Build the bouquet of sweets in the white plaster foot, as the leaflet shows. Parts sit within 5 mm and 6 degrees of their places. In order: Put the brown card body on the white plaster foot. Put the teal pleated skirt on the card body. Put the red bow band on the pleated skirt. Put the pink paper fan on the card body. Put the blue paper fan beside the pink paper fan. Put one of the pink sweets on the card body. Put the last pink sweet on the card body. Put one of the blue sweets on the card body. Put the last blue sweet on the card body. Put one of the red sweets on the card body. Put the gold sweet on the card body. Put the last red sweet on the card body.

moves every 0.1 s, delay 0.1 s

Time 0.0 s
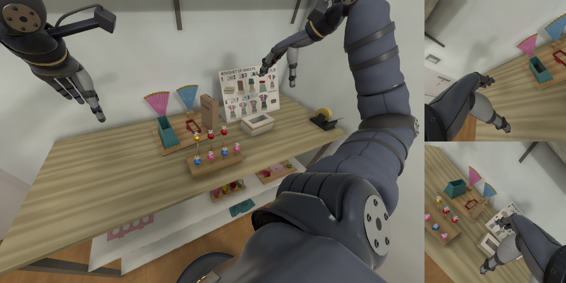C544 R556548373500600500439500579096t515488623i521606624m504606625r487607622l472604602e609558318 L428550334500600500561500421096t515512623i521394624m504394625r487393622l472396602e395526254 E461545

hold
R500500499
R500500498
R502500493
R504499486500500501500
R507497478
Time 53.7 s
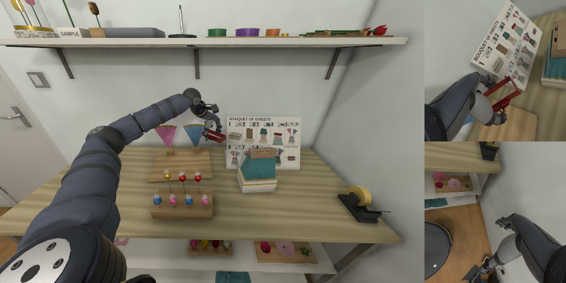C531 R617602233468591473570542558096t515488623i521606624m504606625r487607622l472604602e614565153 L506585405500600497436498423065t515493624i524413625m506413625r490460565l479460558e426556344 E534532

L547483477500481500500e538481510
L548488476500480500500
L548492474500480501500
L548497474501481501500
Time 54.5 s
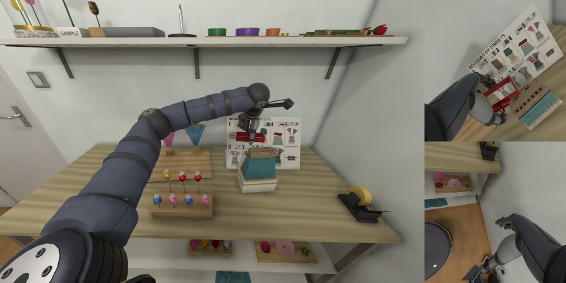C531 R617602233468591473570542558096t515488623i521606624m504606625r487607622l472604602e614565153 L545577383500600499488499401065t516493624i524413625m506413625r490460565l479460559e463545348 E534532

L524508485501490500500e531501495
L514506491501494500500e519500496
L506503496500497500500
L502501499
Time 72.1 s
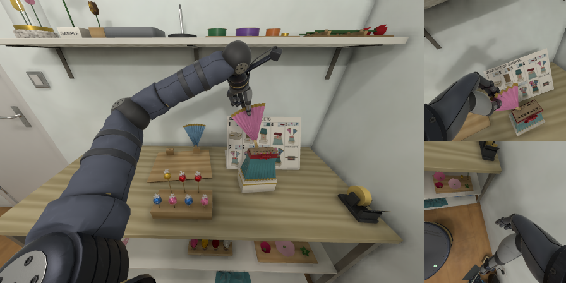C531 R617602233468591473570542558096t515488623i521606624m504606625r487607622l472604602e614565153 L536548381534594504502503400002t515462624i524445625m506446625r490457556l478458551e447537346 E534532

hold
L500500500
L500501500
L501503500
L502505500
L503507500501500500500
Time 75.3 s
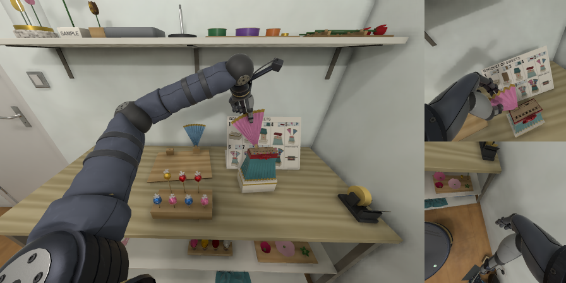C531 R617602233468591473570542558096t515488623i521606624m504606625r487607622l472604602e614565153 L539553381534594504502504400024t515473624i524434625m506434626r490460566l479461559e447540347 E534532

L495488499e498492498
L492482499e496490497
L488477501e495490496
L482477505
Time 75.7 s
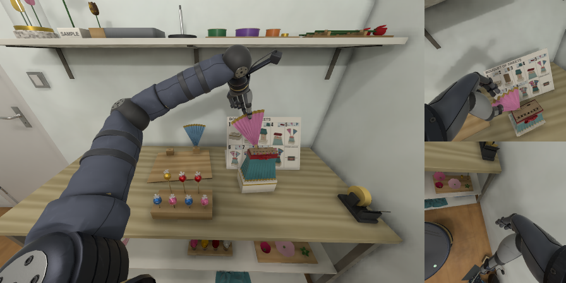C531 R617602233468591473570542558096t515488623i521606624m504606625r487607622l472604602e614565153 L536548381534594504502504400026t515474624i524433625m506433626r490460566l479461560e446538347 E534532

L475482511500500499500
L468491519500500498500
L462500526500500498500
L459508531500499498500
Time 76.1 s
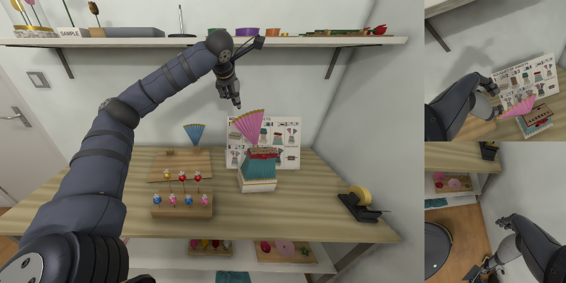C531 R617602233468591473570542558096t515488623i521606624m504606625r487607622l472604602e614565153 L525541388536593505502504400026t515474624i524433625m506433626r490460566l479461560e440537345 E534532

L459513533500499498500e470514494
L459517532500500498500e471513493
L460519532500500498500
L460521533500499498500
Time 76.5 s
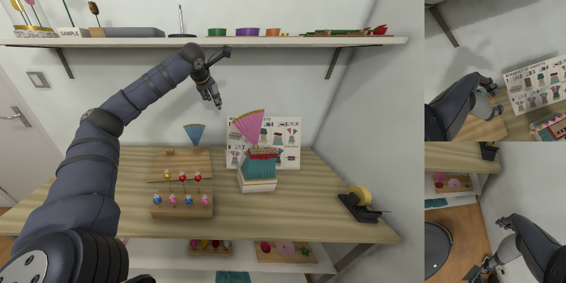C531 R617602233468591473570542558096t515488623i521606624m504606625r487607622l472604602e614565153 L507547402539592504503503400026t515474624i524433625m506433626r490460566l479461560e427543343 E534532

L461522533500499498500
L462523532500499498500
L462523532500499498500
L462524532500499498500
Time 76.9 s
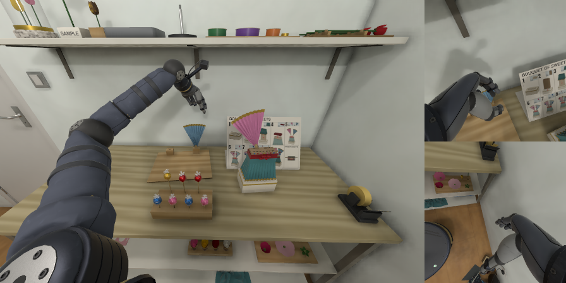C531 R617602233468591473570542558096t515488623i521606624m504606625r487607622l472604602e614565153 L491557416541591504504503400026t515474624i524433625m506433626r490460566l479461560e419549341 E534532

L463526531500499498500e491506496
L463527531500499497500
L463527531500499497500
L465529530500499497500
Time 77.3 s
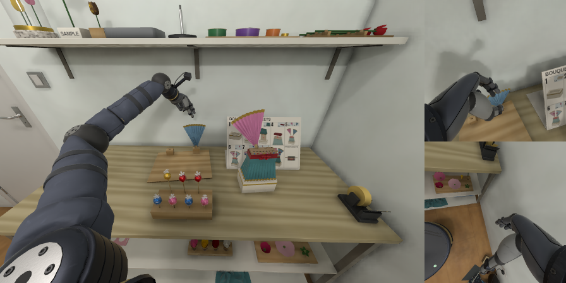C531 R617602233468591473570542558096t515488623i521606624m504606625r487607622l472604602e614565153 L475568430545589504505502400026t515474624i524433625m506433626r490460566l479461560e415553339 E534532

L468528529500499497500
L472525525500499497500
L478520519500499497500
L485514512
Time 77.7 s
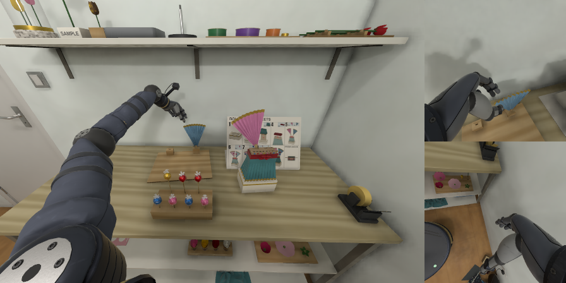C531 R617602233468591473570542558096t515488623i521606624m504606625r487607622l472604602e614565153 L463580442549587503506501400026t515474624i524433625m506433626r490460566l479461560e418557341 E534532

L492507506
L498502502501499500500
hold
hold
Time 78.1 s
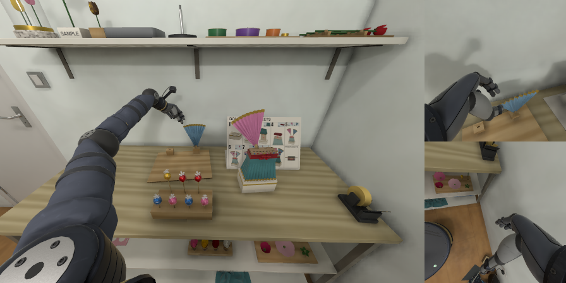C531 R617602233468591473570542558096t515488623i521606624m504606625r487607622l472604602e614565153 L460582445550587504507501400026t515474624i524433625m506433626r490460566l479461560e420558342 E534532

hold
L500501500
L501502500
L504506500
L507511500
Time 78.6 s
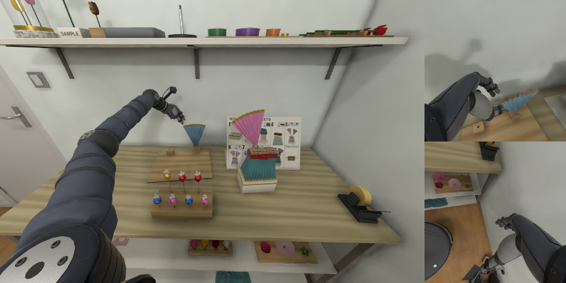C531 R617602233468591473570542558096t515488623i521606624m504606625r487607622l472604602e614565153 L460583445550587505507501400026t515474624i524433625m506433626r490460566l479461560e419558342 E534532

L510516500
L511519500500499499500
L511519501
L509516501500500500500
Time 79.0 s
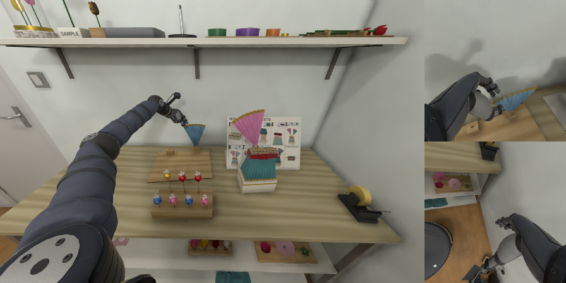C531 R617602233468591473570542558096t515488623i521606624m504606625r487607622l472604602e614565153 L464590445550586505508501400026t515474624i524433625m506433626r490460566l479461560e419561342 E534532

L508512501
L505509500
L503505500
hold
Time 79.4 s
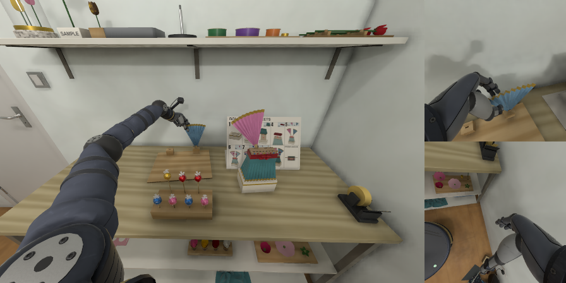C531 R617602233468591473570542558096t515488623i521606624m504606625r487607622l472604602e614565153 L467595445550586505507501400026t515474624i524433625m506433626r490460566l479461560e421563342 E534532

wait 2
Lt500494500i500505500m500506500
hold
Lt500494500i500505500m500506500
Lt500495500i500505500m500506500
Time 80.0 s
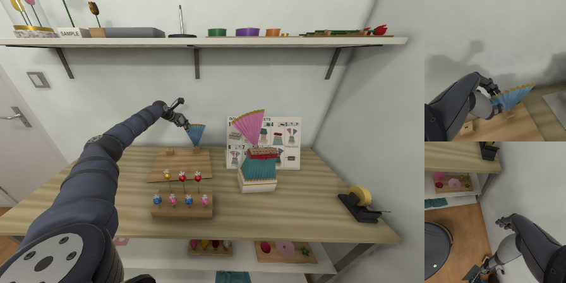C531 R617602233468591473570542558096t515488623i521606624m504606625r487607622l472604602e614565153 L468595445550587505507501400018t515470624i524437626m506437626r490460566l479461560e421563342 E534532

Lt500496500i500505500m500506500
Lt500495500i500506500m500506500
Lt500495500i500506500m500506499
Lt500495500i500506500m500506499
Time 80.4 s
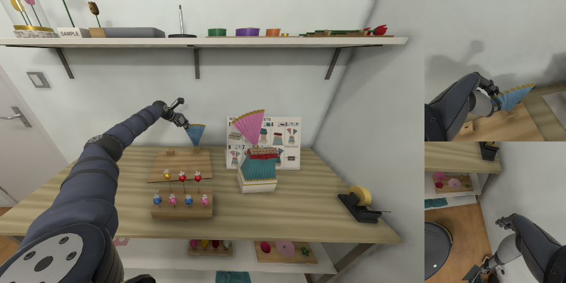C531 R617602233468591473570542558096t515488623i521606624m504606625r487607622l472604602e614565153 L467595445550586505507501400006t515464625i524442626m506444626r490460566l479461560e421563342 E534532

Lt500498499i500502499m500502499
Lt501493498i499502499m499504498r500500499l500500499
Lt501489496i499504498m499505497r500500497l500500497
Lt501487496i498505498m499507497
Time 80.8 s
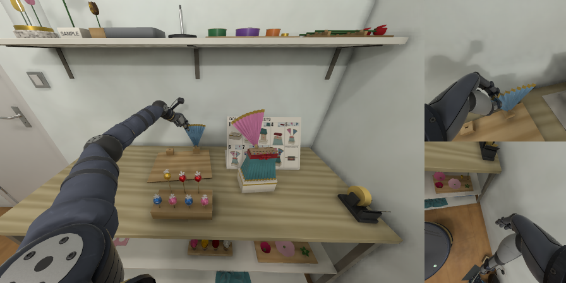C531 R617602233468591473570542558096t515488623i521606624m504606625r487607622l472604602e614565153 L467595445550586505507501400003t515464625i524445626m507446626r490460566l479461560e421563342 E534532

Lr500500497l501500497
L500498500i499506498r500500497l501499497
L500494500r500500497
L500487500r500500497l500500498
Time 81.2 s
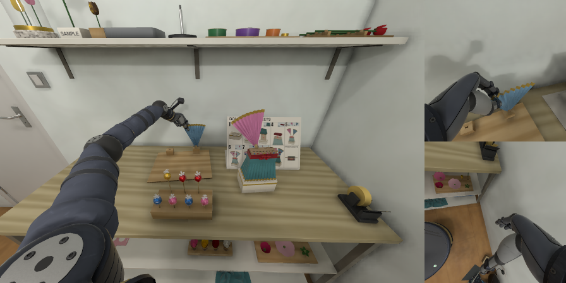C531 R617602233468591473570542558096t515488623i521606624m504606625r487607622l472604602e614565153 L467595445550587505507501400002t515462625i523445626m506446626r490460562l479461556e421563342 E534532

L500480499t501487496r500500497l500500498e500490501
L501474498e502487501
L505470496r500499498l500499498
L512470492500499501500
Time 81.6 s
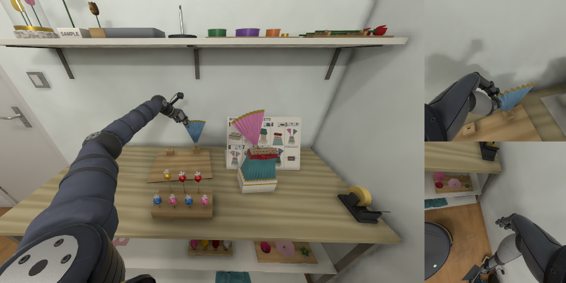C531 R617602233468591473570542558096t515488623i521606624m504606625r487607622l472604602e614565153 L468587445550586505507501400002t515462625i524446626m506446626r491460559l479460553e421560342 E534532

L520471487501499502500
L528473482501499503500r499499499l500499499
L535473478501499503500
L541473475501499503500
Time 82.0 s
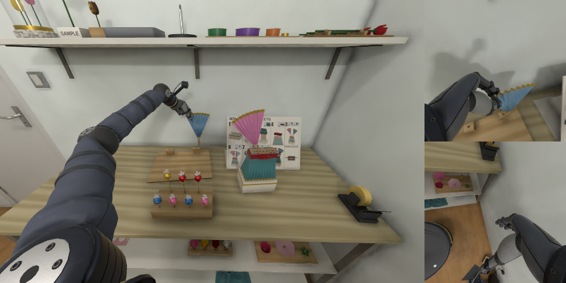C531 R617602233468591473570542558096t515488623i521606624m504606625r487607622l472604602e614565153 L475575440548588507509503400002t515462625i524446626m506446626r490459557l479459552e420555342 E534532

L543474474501499504500r500499499e508487502
L544474474501499504500
L544473475500499503500
L544474475500499503500
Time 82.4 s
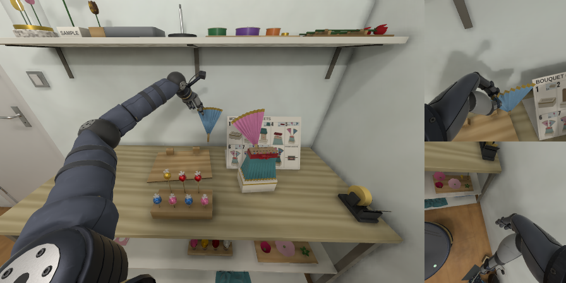C531 R617602233468591473570542558096t515488623i521606624m504606625r487607622l472604602e614565153 L493563428543590509511505401002t515462625i524446626m506446626r490458556l478459551e424550343 E534532

L545475476500500504500
L546475476500500504500e530481506
L547476476500500504500e533479505
L547477476500500504500e537480504
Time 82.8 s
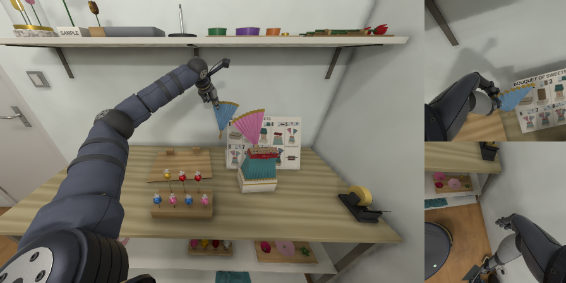C531 R617602233468591473570542558096t515488623i521606624m504606625r487607622l472604602e614565153 L512552417538592510511506401002t515462625i524446626m506446626r490458556l478459551e435543346 E534532

L547479476500500504500e539481502
L547480476499500504500e542480499
L548481476499500504500e545480496
L548483476499500504500e547481493
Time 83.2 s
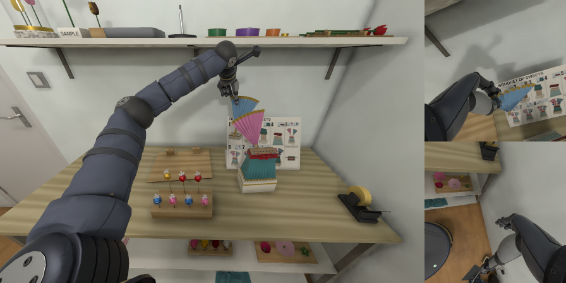C531 R617602233468591473570542558096t515488623i521606624m504606625r487607622l472604602e614565153 L532544407532594510511507401002t515462625i524446626m506446626r490458556l478459551e452535346 E534532

L549486475498501504500e549482490
L549488475498501505500
L547491474498502505500
R500500500 L544495474497503505500
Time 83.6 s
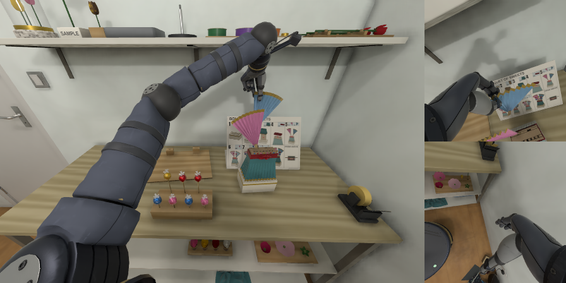C531 R617602233468591473570542558096t515488623i521606624m504606625r487607622l472604602e614565153 L552537396526596507510505401002t515462625i524446626m506446626r490458556l478459551e473527341 E534532

L537499476496503505500
L528501481497502504500
L517502488498501503500
L508501494499501501500
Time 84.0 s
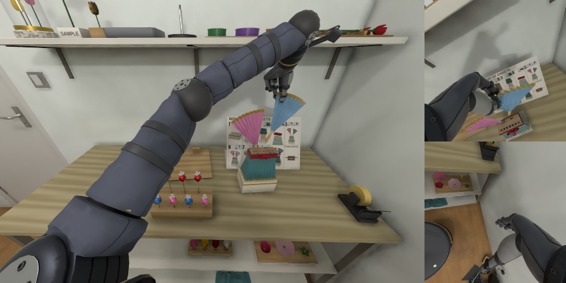C531 R617602233468591473570542558096t515488623i521606624m504606625r487607622l472604602e614565153 L568536385519598502506501400002t515462625i524446626m506446626r490458556l478459551e491524333 E534532

L502501498
L500500500
L500500500
hold
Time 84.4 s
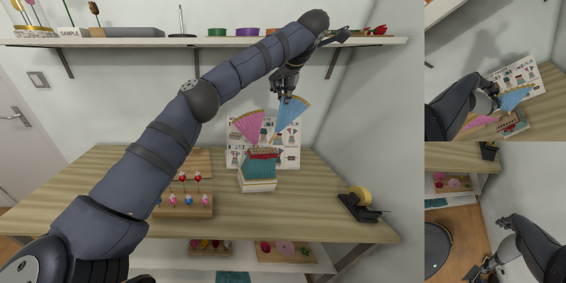C531 R617602233468591473570542558096t515488623i521606624m504606625r487607622l472604602e614565153 L570537383518598501505500400002t515462625i524446626m506446626r490458556l478459551e494524332 E534532

hold
hold
Li498507497m500507496r500499500
hold
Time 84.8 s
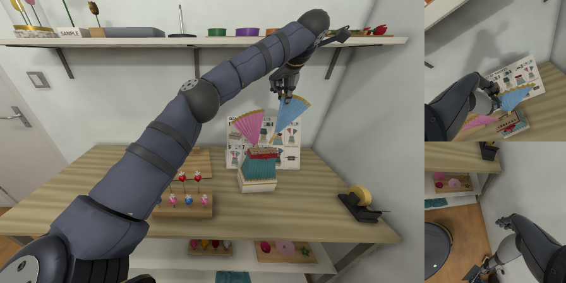C531 R617602233468591473570542558096t515488623i521606624m504606625r487607622l472604602e614565153 L570537383518598501505500400002t515462625i524446626m506446626r490458556l478459551e494524332 E534532

L500501500
L499503500500500501500
L498506500501501501500
L497509500
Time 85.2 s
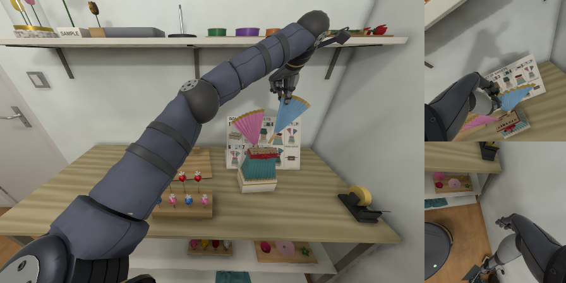C531 R617602233468591473570542558096t515488623i521606624m504606625r487607622l472604602e614565153 L570538383517598501505500400001t515462625i524446625m507446626r490457556l478459551e494524332 E534532

L496512500501501501500e490503507
L496512500
L496511499
L497509499
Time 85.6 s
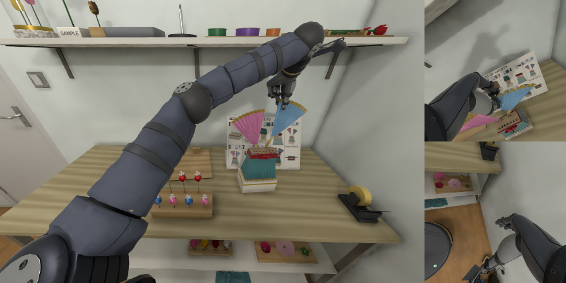C531 R617602233468591473570542558096t515488623i521606624m504606625r487607622l472604602e614565153 L568542383517599502504502400001t515462625i524446625m507446626r490457556l478459551e490526335 E534532

L497509500
L498510501
hold
L500504502t502487495i499505498
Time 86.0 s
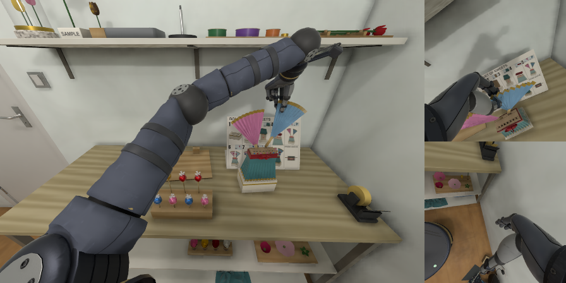C531 R617602233468591473570542558096t515488623i521606624m504606625r487607622l472604602e614565153 L568545383517599502503502400001t515463625i524446625m507447625r490457556l478459551e488528337 E534532

L499502500
L500502500
L500502501
hold
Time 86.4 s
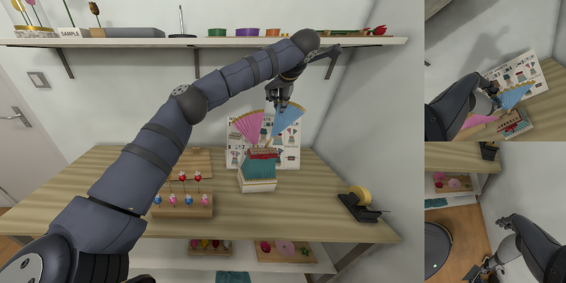C531 R617602233468591473570542558096t515488623i521606624m504606625r487607622l472604602e614565153 L568545383517599502504502400001t516463624i524446625m507447625r490457556l478459551e487528337 E534532

hold
L500501500m499505498
L501498501
L502495501
L503492500
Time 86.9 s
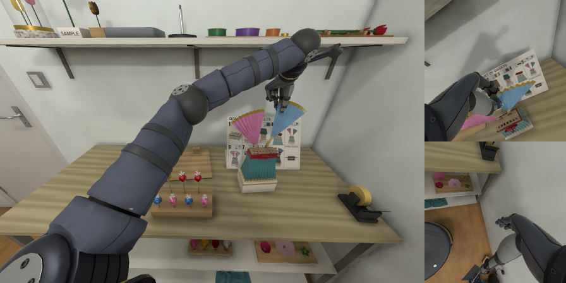C531 R617602233468591473570542558096t515488623i521606624m504606625r487607622l472604602e614565153 L568545383516599502504501400001t516463624i524446625m506446625r490457556l478459551e488528337 E534532

L503490499
L503491499
hold
L501498501
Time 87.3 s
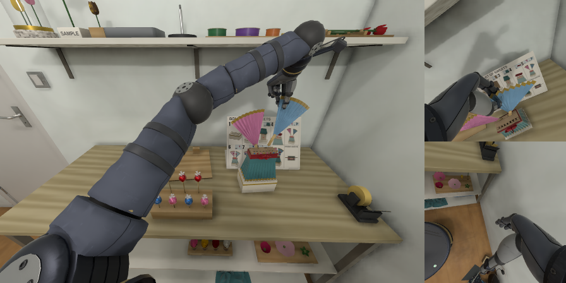C531 R617602233468591473570542558096t515488623i521606624m504606625r487607622l472604602e614565153 L569541383516599502504501400001t515463624i524446625m506446625r490457556l478459551e491526335 E534532

hold
hold
Lt500487496m500506498
hold
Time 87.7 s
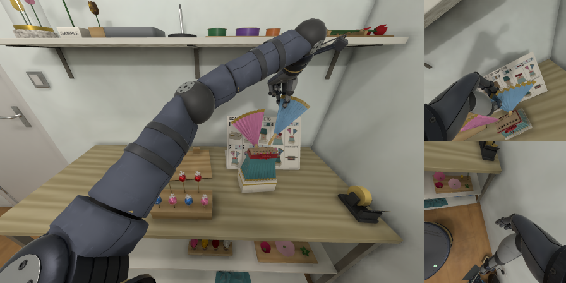C531 R617602233468591473570542558096t515488623i521606624m504606625r487607622l472604602e614565153 L569541383516599502504501400001t515463624i524446625m506446625r490457556l478459551e491526334 E534532

hold
hold
L499501500
hold
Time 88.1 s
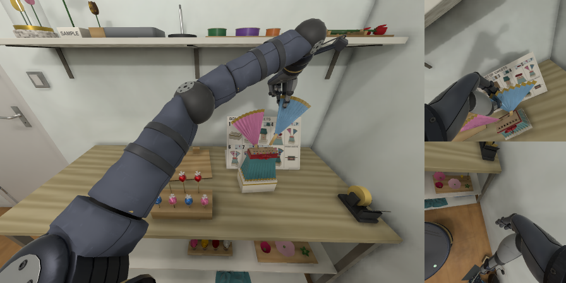C531 R617602233468591473570542558096t515488623i521606624m504606625r487607622l472604602e614565153 L569541383517599502504501400001t515463625i524446625m507446626r490457556l478459551e491526334 E534532

L499504500501500500500
L498506499502501500500
L497509500
L496509500501500501500
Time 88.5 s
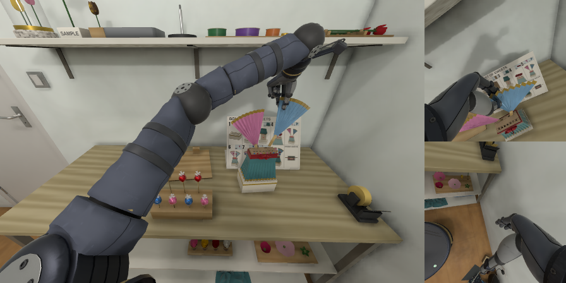C531 R617602233468591473570542558096t515488623i521606624m504606625r487607622l472604602e614565153 L569542383517599504503503400001t515463625i524446625m507446626r490457556l478459551e489527335 E534532

L497510500
L498508499
L498509500
L498510501
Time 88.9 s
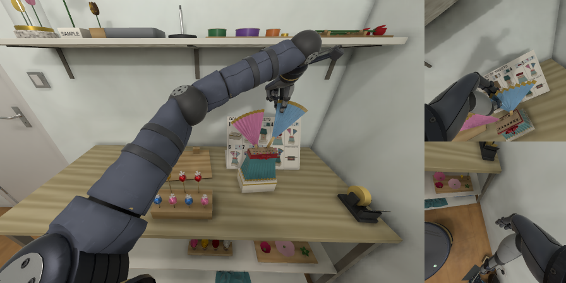C531 R617602233468591473570542558096t515488623i521606624m504606625r487607622l472604602e614565153 L568545383516599505503504400001t515462625i524446625m507446626r490457556l478459551e487528338 E534532

L499509502
L499505501
hold
L500502500
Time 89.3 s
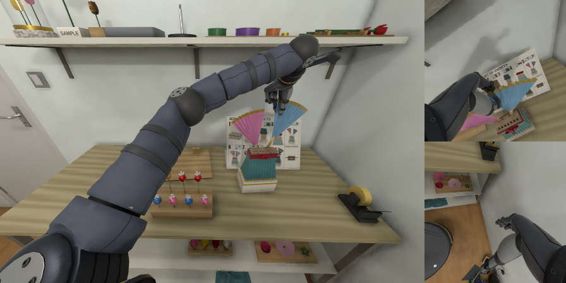C531 R617602233468591473570542558096t515488623i521606624m504606625r487607622l472604602e614565153 L567547383516599504503504400001t515462624i524446625m507446626r490457556l478459551e486529338 E534532

hold
hold
L500501501
L500500500
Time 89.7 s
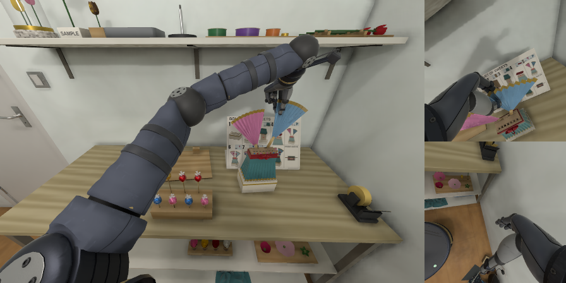C531 R617602233468591473570542558096t515488623i521606624m504606625r487607622l472604602e614565153 L567547383516599504503504400001t515462624i524446625m507446626r490457556l478459551e486529338 E534532

L502497500
L503493500t502487496i499505499m499507497
L503491500
L503491500
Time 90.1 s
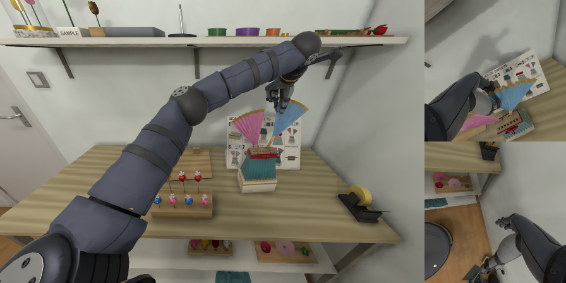C531 R617602233468591473570542558096t515488623i521606624m504606625r487607622l472604602e614565153 L568545383516599504503504400001t515462624i524446626m507446626r490457556l478459551e487529337 E534532

L502493500
L501496500
hold
hold
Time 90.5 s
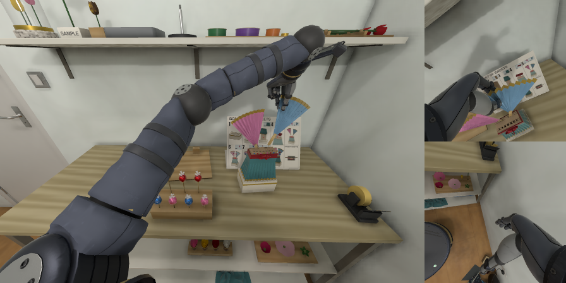C531 R617602233468591473570542558096t515488623i521606624m504606625r487607622l472604602e614565153 L569543383516599504503504400001t515462625i524446626m506446626r490457556l478459551e489527336 E534532

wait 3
L499502500501500500500
L499503500
L499505499502500500500
L499505499502499500500e494500502
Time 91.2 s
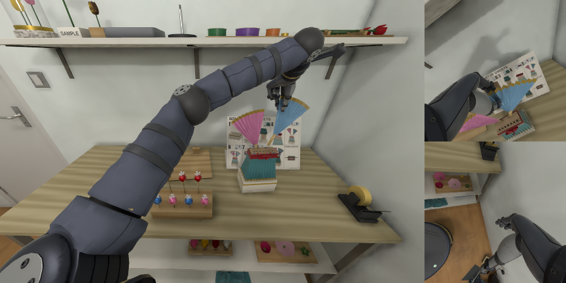C531 R617602233468591473570542558096t515488623i521606624m504606625r487607622l472604602e614565153 L568544383516599505503505400001t515462625i524446626m506446626r490457556l478459551e489528336 E534532

L498505500502499500500e495499502
L498503500
hold
L500501500
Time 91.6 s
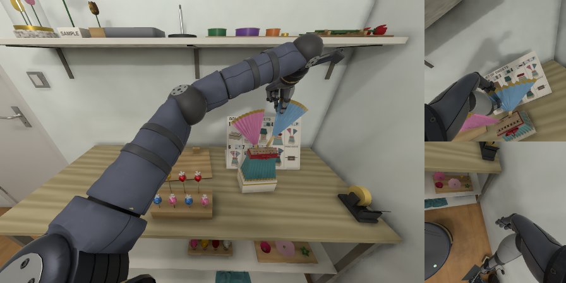C531 R617602233468591473570542558096t515488623i521606624m504606625r487607622l472604602e614565153 L568546383516598508504507400001t515462625i524446626m506446626r490457556l478459551e487528337 E534532

hold
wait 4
L499501499501500500500
L499502499
L498504500
